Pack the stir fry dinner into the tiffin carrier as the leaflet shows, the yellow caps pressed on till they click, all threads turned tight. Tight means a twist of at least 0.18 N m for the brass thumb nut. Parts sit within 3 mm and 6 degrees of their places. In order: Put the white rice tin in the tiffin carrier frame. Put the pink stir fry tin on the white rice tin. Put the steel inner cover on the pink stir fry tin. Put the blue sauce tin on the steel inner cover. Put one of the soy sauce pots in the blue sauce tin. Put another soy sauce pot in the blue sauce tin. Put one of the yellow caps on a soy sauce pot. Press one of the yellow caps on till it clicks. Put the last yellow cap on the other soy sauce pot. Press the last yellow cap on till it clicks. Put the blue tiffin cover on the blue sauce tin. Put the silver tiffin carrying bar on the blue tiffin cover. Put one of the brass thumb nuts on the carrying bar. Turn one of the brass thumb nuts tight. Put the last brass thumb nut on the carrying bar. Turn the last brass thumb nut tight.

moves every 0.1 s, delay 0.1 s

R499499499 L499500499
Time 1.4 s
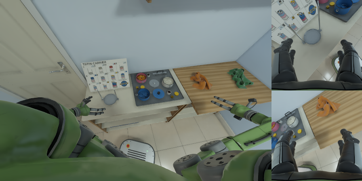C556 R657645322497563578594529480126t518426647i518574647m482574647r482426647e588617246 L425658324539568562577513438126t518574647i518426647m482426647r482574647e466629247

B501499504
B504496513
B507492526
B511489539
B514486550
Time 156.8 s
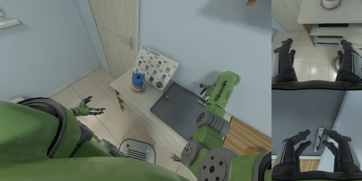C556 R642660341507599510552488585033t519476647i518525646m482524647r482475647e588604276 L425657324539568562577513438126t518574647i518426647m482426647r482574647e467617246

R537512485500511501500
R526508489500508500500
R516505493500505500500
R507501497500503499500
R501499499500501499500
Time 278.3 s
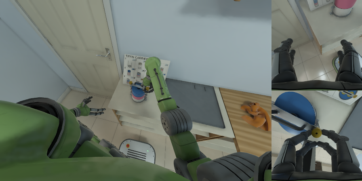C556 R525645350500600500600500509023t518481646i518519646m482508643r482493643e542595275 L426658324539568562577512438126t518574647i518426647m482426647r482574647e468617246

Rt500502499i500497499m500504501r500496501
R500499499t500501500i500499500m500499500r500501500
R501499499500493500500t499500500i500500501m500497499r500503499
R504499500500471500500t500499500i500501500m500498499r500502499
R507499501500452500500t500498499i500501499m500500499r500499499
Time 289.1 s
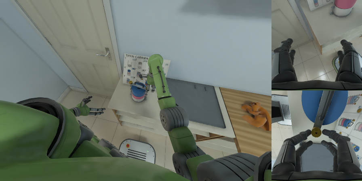C556 R529643353500600500509500600027t518479647i518522647m482520647r482480647e543600280 L426657324539568562577512438126t518574647i518426647m482426647r482574647e468614246

R500500498t500501500i500495500m500495500r500505500
Ri500499500m500495500r500505500
Rt500500499m500495500r500505500
Ri500500499m500495500r500505500e499504503
Rm500495500r500505500
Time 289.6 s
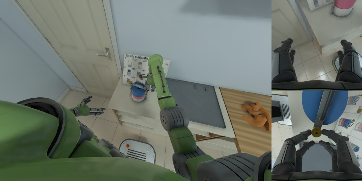C556 R529643353500600500509500600025t518479647i518521647m482513647r482487647e543600280 L425657324539568562577512438126t518574647i518426647m482426647r482574647e468614246

Rm500494500r500505500
Rm500494500r500505500
Rm500495500r500505500
Rt500509497i500487496m500488494r500512494
Rt500518492i500474489m500477485r500523485
Rt500525488i500465482m500468477r500532477
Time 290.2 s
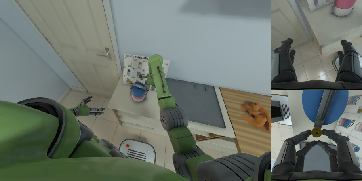C556 R529643353500600500509500600023t518481646i518519646m482505646r482494646e543601280 L425657324539568562577512438126t518574647i518426647m482426647r482574647e468614246

Rr500531479
hold
Ri500467483
Rm500470479
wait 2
R500498498500506501500
R500498497500512501500
R500498497500515500500
R500498497500515500500
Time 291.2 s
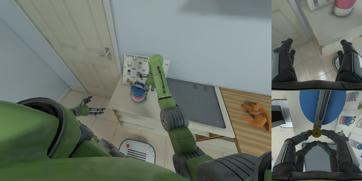C556 R529643353500600500524500597021t518482646i518518646m482504645r482495645e543600279 L425657324539568562577512438126t518574647i518426647m482426647r482574647e468614246

R500498497500515501500e500500499 Le500499500
R500498497500516501500
R499498497500516500500
R499498497500514500500
R500498497501509500500
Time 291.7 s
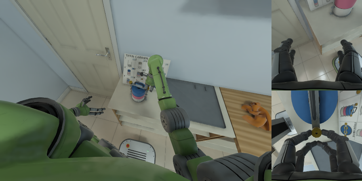C556 R528643352500600500549501587021t518482646i518518646m482504645r482495645e543599278 L425657324539568562577512438126t518574647i518426647m482426647r482574647e468614246

hold
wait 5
R501497499
hold
hold
R500497498500505501500
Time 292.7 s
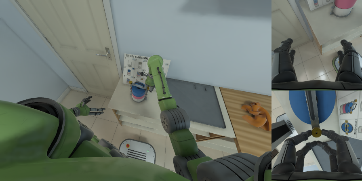C556 R528643351500600500552500586021t518482646i518518646m482504645r482495645e543599277 L426657324539568562577512438126t518574647i518426647m482426647r482574647e468614246

R500497498500510501500
R500497498500511500500
R500496498500510500500
R500496498500507500500
hold
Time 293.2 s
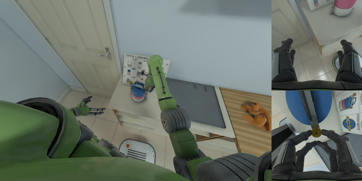C556 R528643351500600499563500578021t518482646i518518646m482504645r482495645e543597277 L426657324539568562577512438126t518574647i518426647m482426647r482574647e468614246

R500497499501501501500
Ri499467482
R501497498i499467482
Ri499467482
Rt501524489i499467482
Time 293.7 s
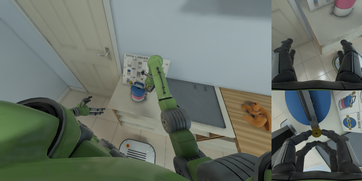C556 R528643351500600500565500576021t518482646i518518646m482504645r482495645e543597277 L425657324539568562577512438126t518574647i518426647m482426647r482574647e468614246

Ri499467482
Ri498467482
R500497498500505500500i498467482
R500497498500509500500i498467482
R500497498501511500500i498467482
R500497498501510500500i498467482
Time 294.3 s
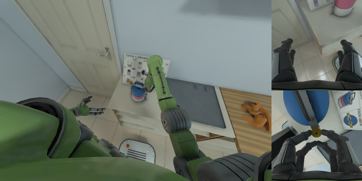C556 R528643350500600500572500569021t518482646i518518646m482504645r482495645e543597276 L425657324539568562577512438126t518574647i518426647m482426647r482574647e468614246

R500497498501507501500i498467483
Ri498467483
R501497499500501500500i498467482
Ri498467482
Ri498467483
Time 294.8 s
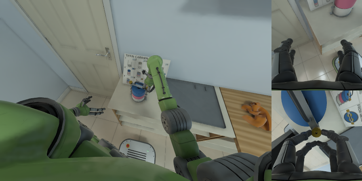C556 R528643350500600499576500565021t518481646i518518646m482504645r482495645e543596276 L425657324539568562577512438126t518574647i518426647m482426647r482574647e468614246

Ri498467483
Ri498467483
Ri498467483
Ri498467483
R500497498501505501500i498467483
R499497497501510501500i498467483
R499497498501511500500i498467483
R499497498501510500500i497467482
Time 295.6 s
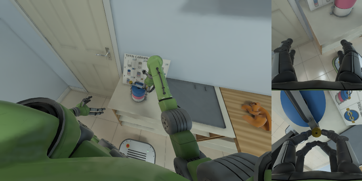C556 R527643350500600500581500559021t518481646i518518646m482504645r482495645e543596276 L425657324539568562577512438126t518574647i518426647m482426647r482574647e468614246

R500497498501507501500i497467482
Ri497467482
Ri497467482
Ri497467483
Ri497467483
Ri497467483
Ri497467482
Ri497467482
R500497499500502500500i497467482
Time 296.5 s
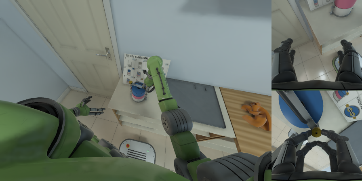C556 R527643350499600500585500553021t518481646i518518646m482504645r482495645e543596275 L425657324539568562577512438126t518574647i518426647m482426647r482574647e468614246

R500498499500507500500i497467483
R499498498500512500500i497467482
R499497498500509500500i497467482
R500498499i496467482
Ri496467482
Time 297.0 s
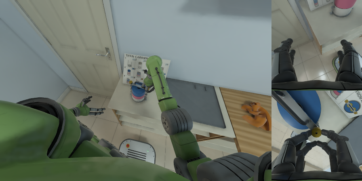C556 R526643350500600500590500543021t517481646i518518646m482504645r482495645e543594275 L426657324539568562577512438126t518574647i518426647m482426647r482574647e468614246

R501498499501501500500i496467482
Rt502524489i496467482
Ri496467482
Ri496467482
Ri496467482
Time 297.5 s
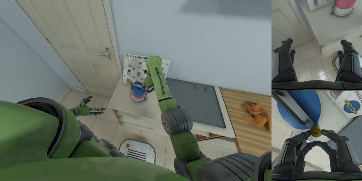C556 R527643350500600500590500543021t518481646i518518646m482504645r482495645e543595275 L426657324539568562577512438126t518574647i518426647m482426647r482574647e468614246

R500497499500502500500i496467482
R500497499500507500500i496467482
R499498498501512500500i496467482
R500498498501509500500i496467482
Ri496467482
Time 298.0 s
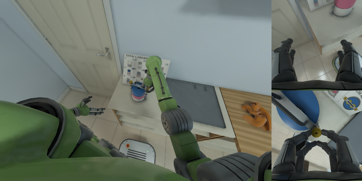C556 R526643349500600500594500534021t518481646i518518646m482504645r482495645e542594275 L426657324539568562577512438126t518574647i518426647m482426647r482574647e468614246

Ri496467482
Ri496467482
Ri496467482
Ri496467482
Ri496467482
Ri496467482
Rt501519492i497474488m500476486r500524486
Rt500506498i499491497m500491496r500509496
Rt500499500i500501500m500501500r500499500
R500498499t500499500i500501500r500499500
Rt500499500i500502500m500501500r500499500
Rt500499500i500502500m500502500r500499500
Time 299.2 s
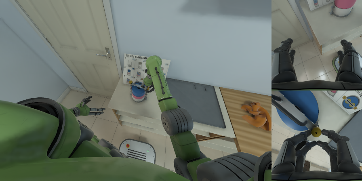C556 R526643350500600500594500533026t518479647i518521646m482507646r482492646e542594275 L425657324539568562577512438126t518574647i518426647m482426647r482574647e468614246

Rt500495500i500505500m500507500r500493500
Rt501493499i500507500m500514500r500485500
Rt501495500i500504500m500515501r500485501
Rt501499500i500501500
R501497499t500503500i500498500m500506500
R501484499m500503500e500496502 Le500499500
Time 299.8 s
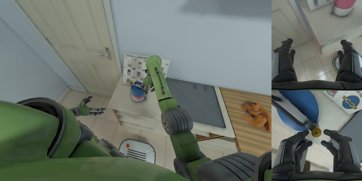C556 R526643350500600500594500533039t519472646i518527646m482522647r482478646e542594275 L426657324539568562577512438126t518574647i518426647m482426647r482574647e468614246

R501471499e500490503
R506467499500502500500e502486505 Le500502500
R514470500500504500500e505485505
R529479502500507501500e511491504
R544488503499510500500e516496503
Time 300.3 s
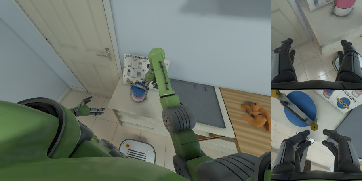C556 R530629350500600501596500529034t518475646i518525646m482524647r482476647e545589277 L426658324539568562577513438126t518574647i518426647m482426647r482574647e468614246

R552494502499511500500e519499503
R554495501500511500500e520499501
R554497498500512500500e520499500
R553498496500513500500
R548499495500513499500
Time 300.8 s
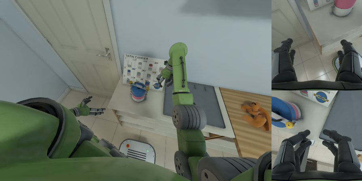C556 R555627351499600500599501510034t518475646i518525646m482524647r482476647e553588277 L425658324539568562577513438126t518574647i518426647m482426647r482574647e468614246

R541499496500512499500
R530499497500508499500
R520499497500505499500
R510499498
hold
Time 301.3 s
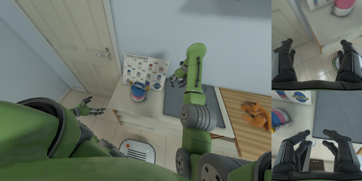C556 R575627349500600500600500491034t518475646i518525646m482524647r482476647e561587277 L425658324539568562577513438126t518574647i518426647m482426647r482574647e468614246

hold
hold
hold
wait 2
R500500499
R499501499
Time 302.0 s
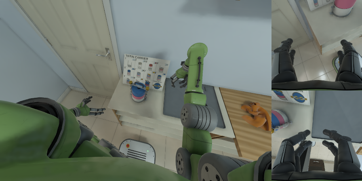C556 R576627350500600500600500491034t518475646i518525646m482524647r482476647e561587277 L425658324539568562577513438126t518574647i518426647m482426647r482574647e468614246

hold
hold
hold
hold
hold
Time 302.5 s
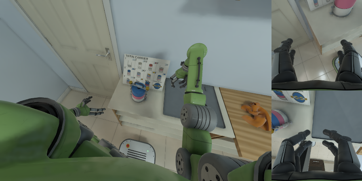C556 R575627350500600500600500491034t518475646i518525646m482524647r482476647e561587277 L425658324539568562577513438126t518574647i518426647m482426647r482574647e468614246

hold
hold
hold
hold
hold
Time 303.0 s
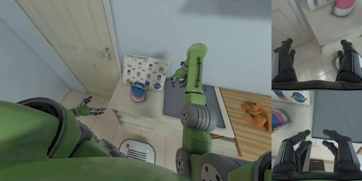C556 R575627350500600500600500491034t518475646i518525646m482524647r482476647e561587277 L425658324539568562577513438126t518574647i518426647m482426647r482574647e468614246

done
